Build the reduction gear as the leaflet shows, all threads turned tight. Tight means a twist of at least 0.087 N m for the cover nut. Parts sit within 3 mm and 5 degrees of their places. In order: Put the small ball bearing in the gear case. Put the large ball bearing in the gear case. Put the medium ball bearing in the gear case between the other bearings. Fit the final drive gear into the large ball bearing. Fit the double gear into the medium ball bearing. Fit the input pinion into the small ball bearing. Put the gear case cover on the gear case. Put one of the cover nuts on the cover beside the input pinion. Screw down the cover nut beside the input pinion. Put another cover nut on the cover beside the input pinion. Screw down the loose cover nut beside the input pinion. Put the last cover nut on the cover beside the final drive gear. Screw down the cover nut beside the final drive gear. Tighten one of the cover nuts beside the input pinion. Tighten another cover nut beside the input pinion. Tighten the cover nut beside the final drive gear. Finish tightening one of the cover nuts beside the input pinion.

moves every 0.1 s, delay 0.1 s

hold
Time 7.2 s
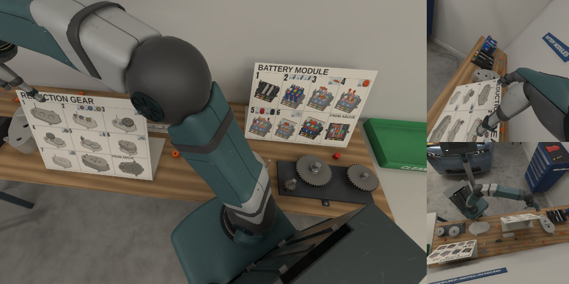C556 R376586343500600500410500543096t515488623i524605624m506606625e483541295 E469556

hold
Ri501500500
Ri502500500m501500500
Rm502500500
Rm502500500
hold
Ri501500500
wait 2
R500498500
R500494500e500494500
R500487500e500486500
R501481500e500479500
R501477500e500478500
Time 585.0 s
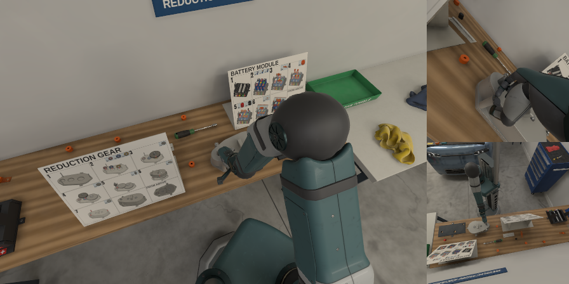C559 R509695337504600504462498592000t517536606i519556608m507545563e528558287 E538559

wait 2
R501501500499504503500
R501501500498509506500
R501501500497511507500
R502501500497511507500
R502501500498511507500
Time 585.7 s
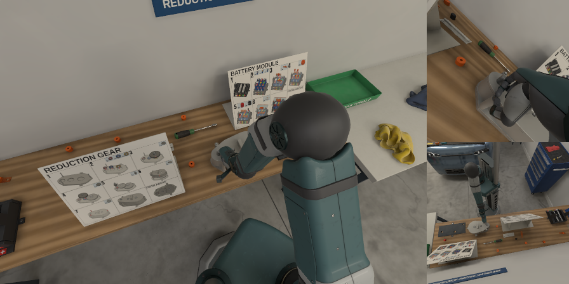C559 R508695336498600502471498596000t516536606i519556608m507545563e529558287 E538559

R502501499499511508500
R502501499499511508500
R502502499499510508500
R501502499499510508500
R501502499499510508500
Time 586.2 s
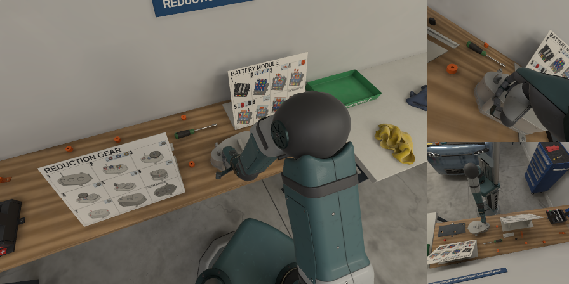C559 R509695336484599501490497599000t516536606i519556608m507545563e530559288 E538559

R502502499499510508500
R502502499500511509500
R502502499500511509500
R501502499501510509500
R501502499501510509500
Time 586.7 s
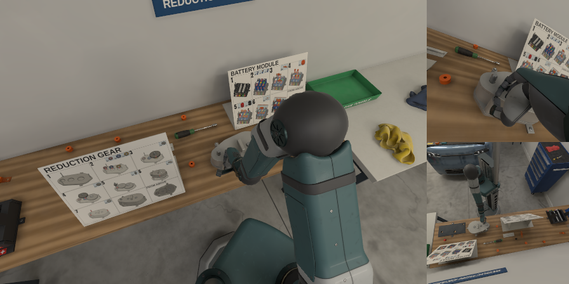C559 R508695336470595505508498600000t516536606i519556608m507545563e530560289 E538559

R501502499501509509500
R501502499501506506500
hold
hold
R500500500500500500500
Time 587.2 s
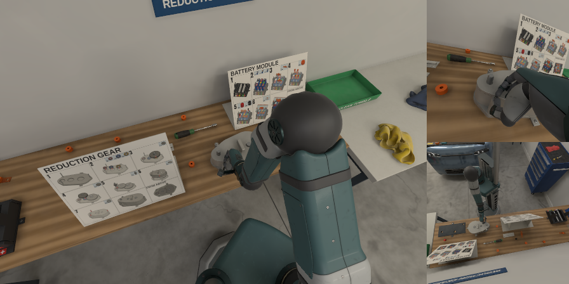C559 R508695336460591511520497598000t516536606i519556609m507545563e530562291 E538559

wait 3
Rt505516490i503484489
Rt502507497i501493496
Rt500499500i500501500
Rt500497500i500503500
Rt500495500i500504500
Rt500496500i500504500
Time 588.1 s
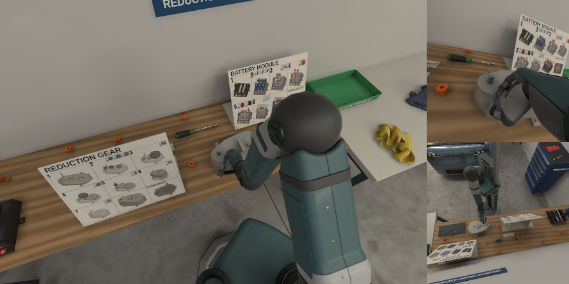C559 R508695336460591511520497598002t516534606i519557608m507545563e530562291 E538559

Rt500499500i499504499m500499504
Rt501501500i499502499m500500506
hold
Rm499500506
Rm499499505
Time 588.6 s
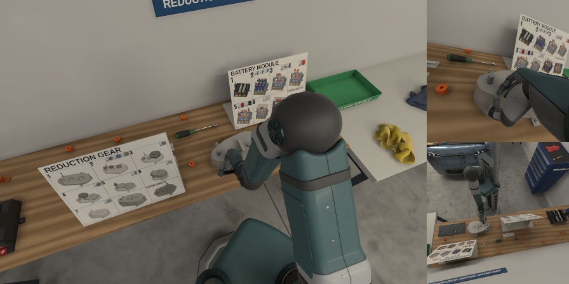C559 R508695336460591511520497598006t517533606i518562608m507545569e530562291 E538559

Rm500500502
Rm500500502
Rm500500502
R500495500m500500502
R501488499499499499500m500500501
R500487499499495495500
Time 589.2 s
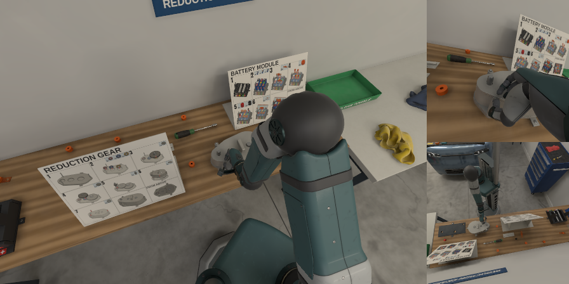C559 R508694336460591511520497598005t517533606i518562608m506544574e530561290 E538559

R500489500499491491500
R499492501500489490500
R499493501500488489500
R499494500499488489500
R499494500499488490500
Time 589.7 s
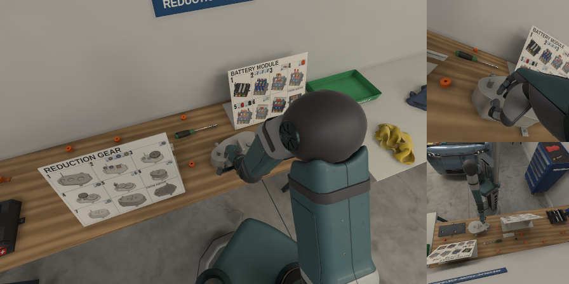C559 R509689336475597504502496600005t517533606i518562608m506544574e531555285 E538559

R499495500500489491500
R499496500500491493500
R499497500500494496500
R499498500500498498500
R500500500
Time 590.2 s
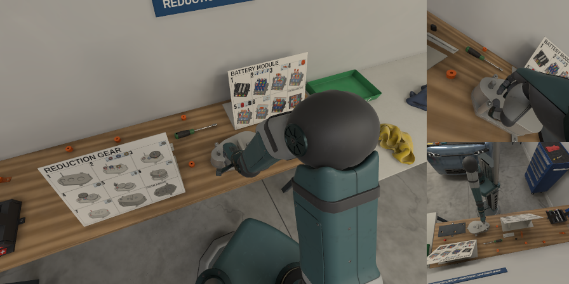C559 R509687336487599501486497599005t517533606i518562608m506544574e531552282 E538559

hold
hold
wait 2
R502493505500501500500
R505486512500502500500
R509485524500504500500
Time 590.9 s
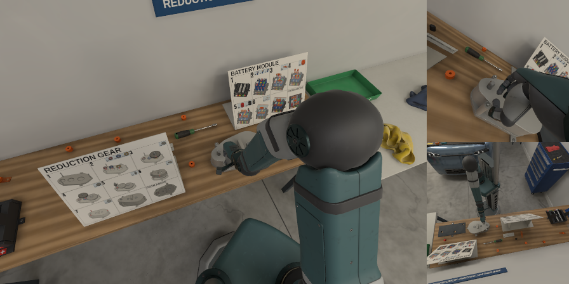C559 R509685338487599501487497599005t517533606i518562608m506544574e532552281 E538559

R513488534500505500500
R517492542500506500500
R519493545500506500500
R519494546500506500500
R520495547500506500500
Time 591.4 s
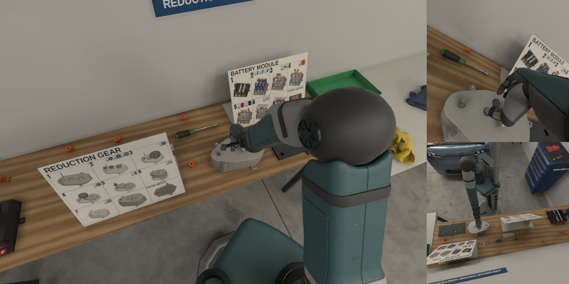C559 R516680357487599502497498600005t517533606i518562608m506544574e536552283 E538559

R520496548501505500500
R520496547501505500500
R519496544500504500500
R517496540500504500500
R514497532501503500500
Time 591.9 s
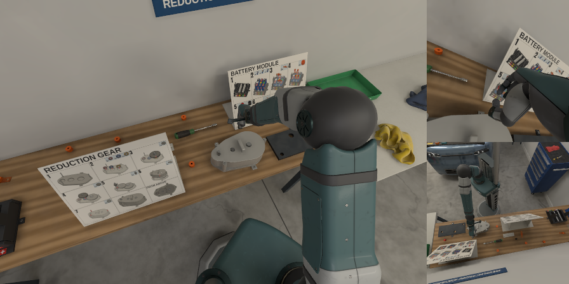C559 R526678381487599502506499600005t517533606i518562608m506544574e541560292 E538559

R511497523501502500500
R507498512
hold
hold
R500500500
hold
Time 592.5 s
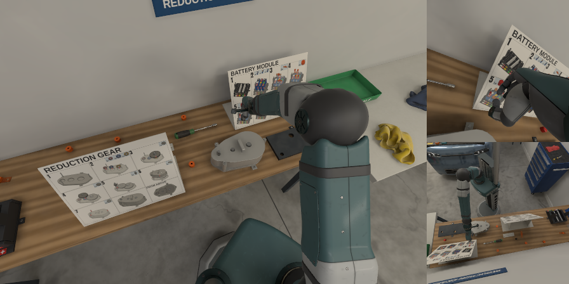C559 R530677389487599503509498600005t517533606i518562608m506544574e543565296 E538559

B494500498
B483500496
B470500493
B458500490
B449501488
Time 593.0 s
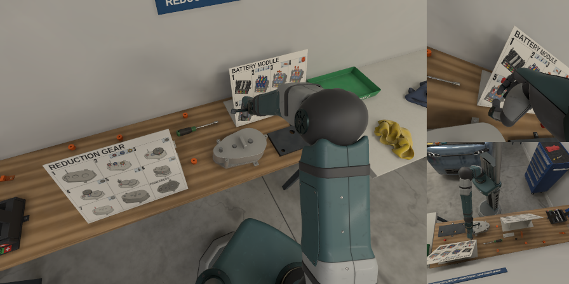C559 R529677389487599503508498600005t517533606i518562608m506544574e543565297 E538559

B441501486
B436501486
B433501486
B433501485
B435501485
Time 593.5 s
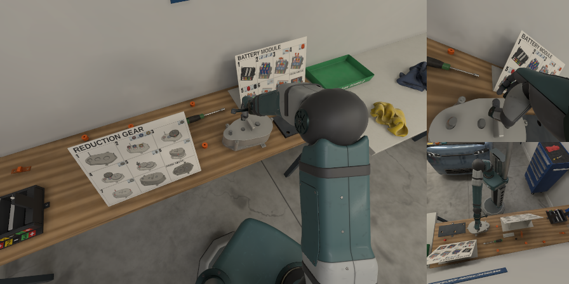C559 R529677389487599503508498600005t517533606i518562608m506544574e544565299 E538559

B440501486
B447501488
B455500491
B466500493
B479500495
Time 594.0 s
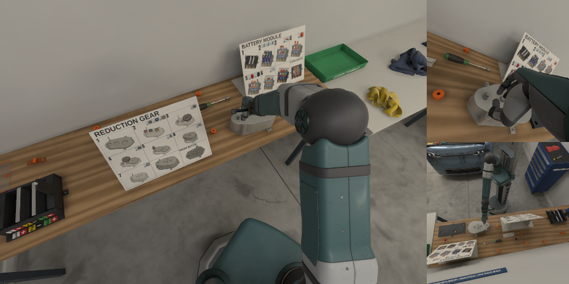C559 R530677390487599503509498600005t517533606i518562608m506544574e544565297 E538559

B491500497
hold
hold
hold
hold
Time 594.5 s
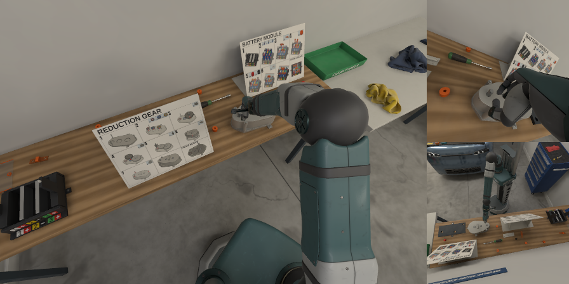C559 R529677389487599503509498600005t517533606i518562608m506544574e543565295 E538559

hold
hold
R503504501500497498500
R505508501500494495500
R508512502500491492500
R510515503501490491500
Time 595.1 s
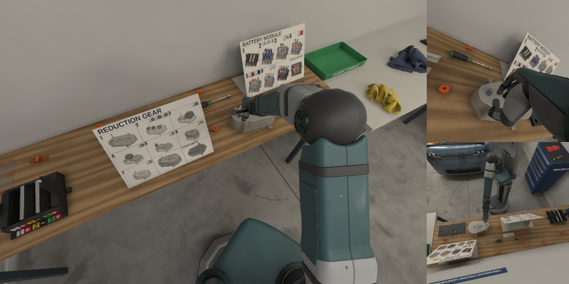C559 R531679390491600503505498600005t517533606i518562608m506544574e543566297 E538559

R511516503501489490500
R511515503501489490500
R509513502500491492500
R506509501500494495500
R503505500500497497500
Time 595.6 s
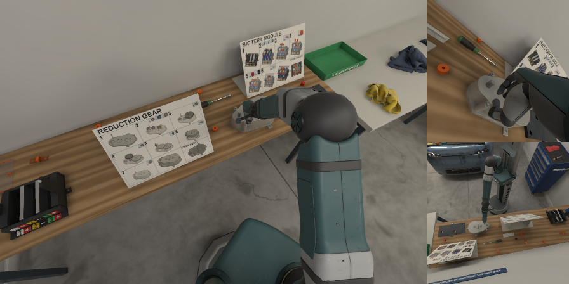C559 R536687391507600503486498599005t517533606i518562608m506544574e544571300 E538559

hold
hold
hold
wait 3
R500508500
R501515500
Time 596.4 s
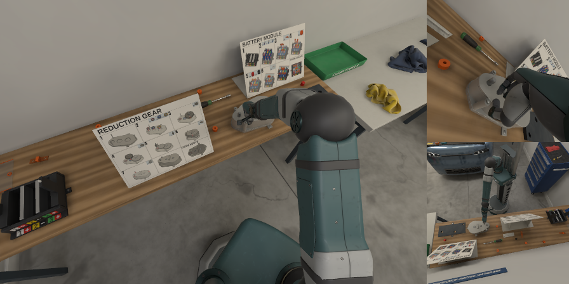C559 R537688391509600504483498598005t517533606i518562608m506544574e544572301 E538559

R501517500
R500513500
R500508500
R500505500
hold
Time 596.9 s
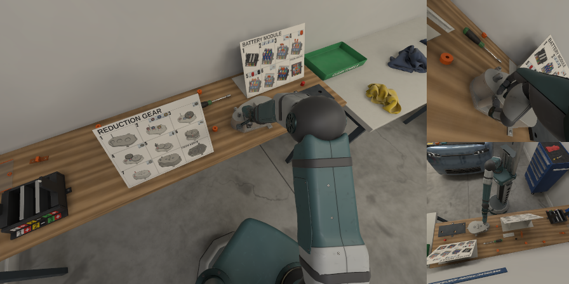C559 R537695391509600504483498599005t517533606i518562608m506544574e544576303 E538559

hold
hold
Rt501505500i501495500
hold
hold
Rt500498500i500495500
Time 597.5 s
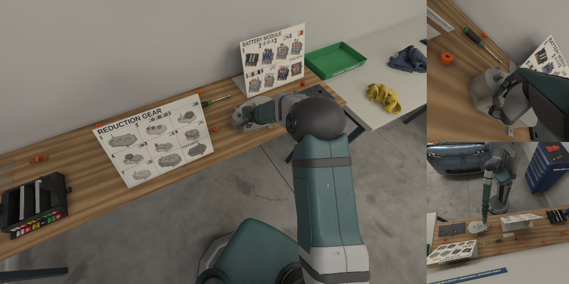C559 R537695391509600504483498599000t518535607i519558608m506544574e544577303 E538559

Ri500495500
Ri499500500
Rt500503498i500498498m500500499
Rm500500498
Rt501504498i501497498
Rt501504499i501496498m500500498
Rm500500498
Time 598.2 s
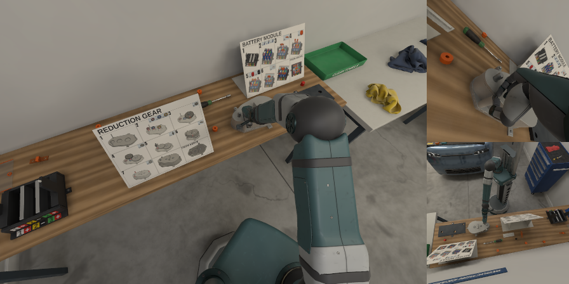C559 R537695391509600504483498599000t518535606i519556608m506544572e544577303 E538559

Rt501505498i501495498
Ri501494497m500500498
Rt501506498
Rt501507497i501493496
hold
Rt500508496i501492495m500500499
hold
Rt501509496i502491495m500500498
Rt501510495i502490494
hold
Rt501511495i502489494m500500499
hold
Rt502512494i503488493m500500499
hold
Rt502513493i503487492m500500499
hold
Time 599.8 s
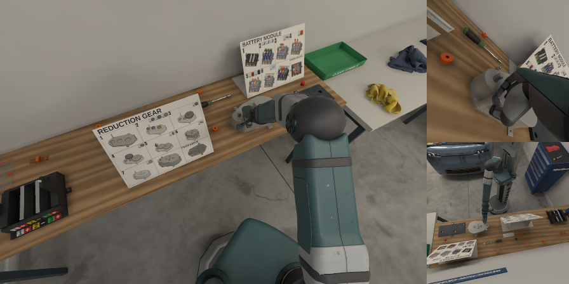C559 R537695391509600504483498598000t517535606i519555608m507544566e544577303 E538559

Rt502514492i503486491m500500499
hold
Rt502516491i503485490
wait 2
R500501500500504503500t502517490i503484489m500501498
R500501500499508506500
R501501500499510507500t502518489i503483488
R501501500500510507500
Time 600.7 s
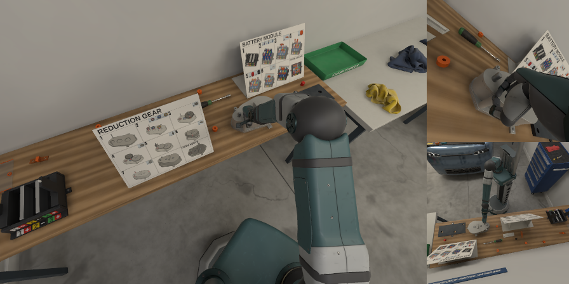C559 R537695391504600502490498599000t517535606i519555608m507545564e544577303 E538559

R501501499500510508500t503519488i504482487
R501502499500510508500
R501502499500510508500
R501502499500510508500
R501502499500510508500
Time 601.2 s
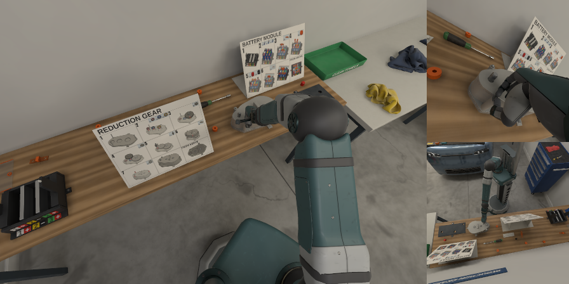C559 R537695391491600503508497600000t516535607i519556608m507545564e545577303 E538559

R502502499501510508500
R502502499502510508500
R502502499502510508500
R502502499502510508500
R502502499502510508500
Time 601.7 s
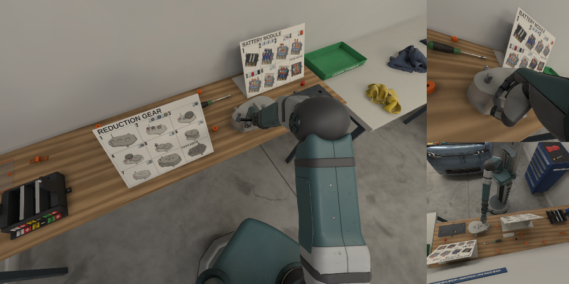C559 R536695391478597509526497597000t515535607i519556608m507545564e546576303 E538559

R502502498502510508500
R501502498502510508500
R501503498503510509500
R501503498503509508500t507519487i504482487m500500499
R501502499502506505500
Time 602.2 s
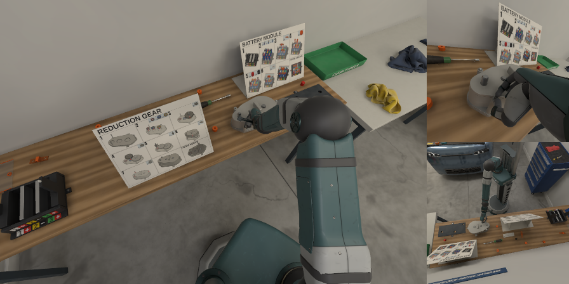C559 R536695391466592518542497591000t514535607i519556609m507545564e546576303 E538559

hold
hold
R500500500500500500500
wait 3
Rt506517490i503484489
Rt502507496i501493496
Rt500499500i500501500
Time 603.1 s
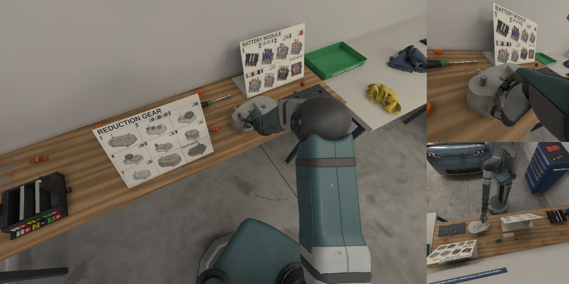C559 R536695391464591521545498589000t515535607i519556609m507545563e546577303 E538559

Rt500497500i500503500
Rt500495500i500505500
Rt500497500
Rt501499500i499503499m500499505
Rt502501500m500499506
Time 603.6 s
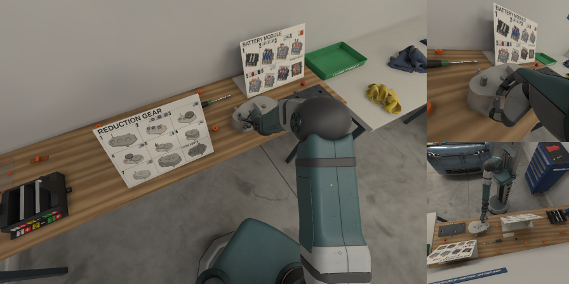C559 R536695391464591520545498589007t515532606i519561609m507545563e546577303 E538559

Rm500500507
Rm500500506
Rt501500500m500500505
Rm500500502
Rm500500502
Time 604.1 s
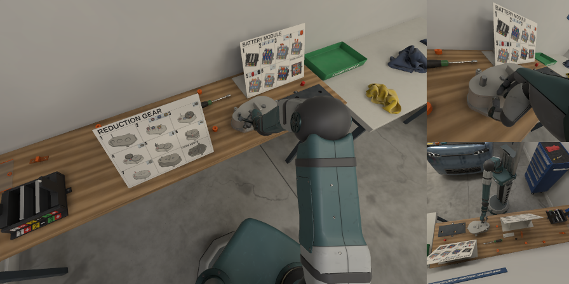C559 R537695391464591520545498589006t517532606i518562608m507544572e546577303 E538559

R500499500
R500494500500499499500
R500487500499497497500
R500485500498493494500
R499488500497489490500
R499491501496487488500
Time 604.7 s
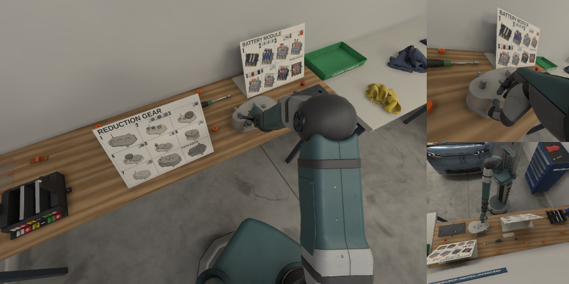C559 R537690391469594517539497592006t517532606i518562608m507544574e546574302 E538559

R499493501496486488500
R499493501496488490500
R499494500497490491500
R500496500498493494500
hold
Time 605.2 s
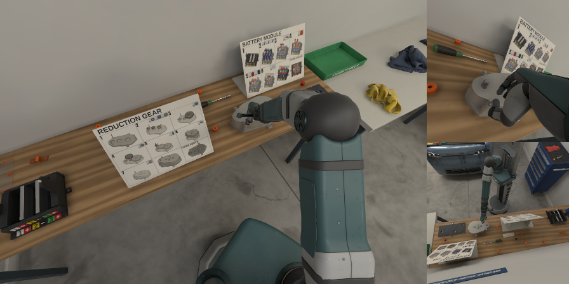C559 R537687391484599505517497598006t517532606i518562608m507544574e546571300 E538559

hold
R500500500
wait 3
R500491495500499500500
R501481488500498499500
R501473476499496497500
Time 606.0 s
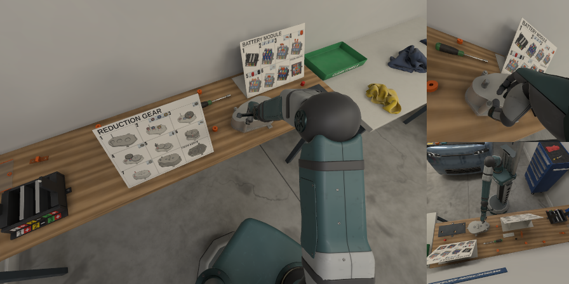C559 R537686390486599504516498599006t517532606i518562608m507544574e546570299 E538559

R502472468499495496500
R501481477499496497500
R501493491
hold
hold
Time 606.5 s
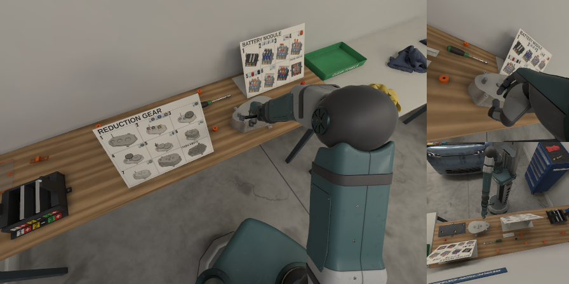C559 R538676380490599503510498600006t517532606i518562608m507544574e546559291 E538559

R501488480500497498500t500494500i499506500
R502477461499494495500t499484502i498518501
R502472453499493494500t498482503i497518503
R502475456498493495500
R502481465498494496500
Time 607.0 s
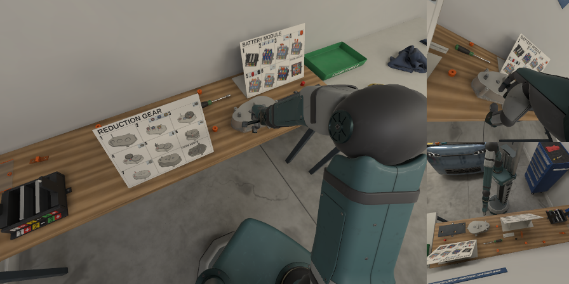C559 R539668368495600502503498600026t517519608i516576609m507544574e546550281 E538559

R501486474498495497500i500501500
R500492485499497498500
R500497494
hold
hold
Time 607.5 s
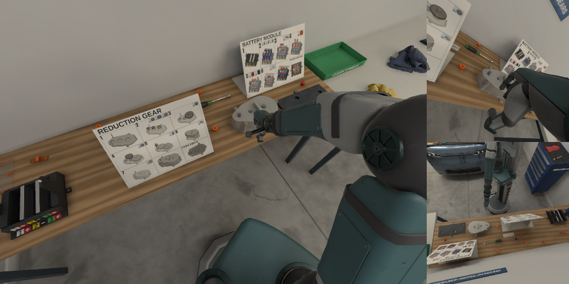C559 R539662356500600500496500600034t515514609i515580610m507544574e546542271 E538559

hold
hold
hold
hold
hold
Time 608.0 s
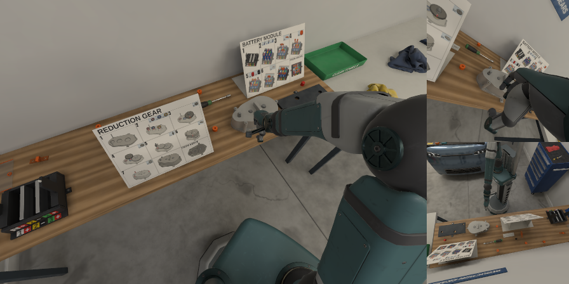C559 R539662356500600500496500600034t515514609i515580610m507544574e546542270 E538559

hold
hold
hold
hold
hold
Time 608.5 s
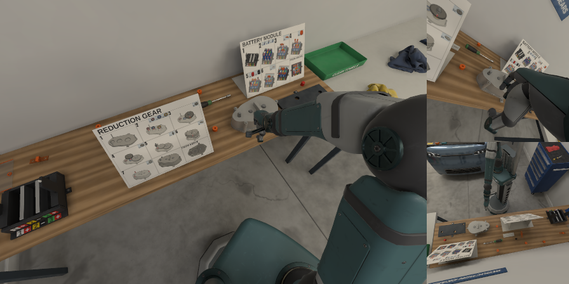C559 R539662356500600500496500600034t515514609i515580610m507544574e546542270 E538559

done
